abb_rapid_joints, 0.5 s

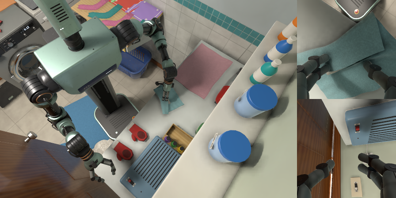R joints -4 12 137 7 -83 -81, 510 -260 1094, 77 0 -64, 0 100 0, 45, tips 0 -32 145, 12 31 146, -12 30 146. L joints -30 51 122 49 -71 -26, 319 334 888, 14 -17 -97, -63 74 -22, 65, tips 0 42 146, 12 -41 147, -12 -41 147. Torso joints 821. Base. Camera 611 -73 2033, -28 24 -93, 64 77 0
T_ROB_R: MoveAbsJ [-3.7,11.7,136.8,7.0,-82.7,-81.4], vmax, fine, tool0;
T_ROB_R: g_MoveTo 45.3;
T_ROB_R: Set_thumb [0.0,-32.0,145.2];
T_ROB_R: Set_index [11.5,30.6,146.5];
T_ROB_R: Set_middle [-11.5,30.1,146.4];
T_ROB_L: MoveAbsJ [-30.0,50.8,122.3,48.6,-70.9,-26.3], vmax, fine, tool0;
T_ROB_L: g_MoveTo 65.3;
T_ROB_L: Set_thumb [0.0,41.6,145.7];
T_ROB_L: Set_index [11.5,-41.0,146.6];
T_ROB_L: Set_middle [-11.5,-40.5,146.9];
Set_torso [820.9];
Set_base [0.0,0.0,0.0];

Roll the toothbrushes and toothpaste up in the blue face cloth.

T_ROB_R: MoveAbsJ [-3.6,11.6,136.8,6.9,-82.7,-81.5], vmax, fine, tool0;
T_ROB_R: g_MoveTo 45.4;
T_ROB_R: Set_thumb [0.0,-32.1,145.2];
T_ROB_R: Set_index [11.5,31.0,146.8];
T_ROB_R: Set_middle [-11.5,31.1,146.1];
T_ROB_L: MoveAbsJ [-29.5,50.5,121.6,51.6,-72.7,-41.3], vmax, fine, tool0;
T_ROB_L: g_MoveTo 65.7;
T_ROB_L: Set_thumb [0.0,42.4,145.9];
T_ROB_L: Set_index [11.5,-40.7,146.8];
T_ROB_L: Set_middle [-11.5,-40.2,146.9];
Set_base [0.1,0.0,0.0];
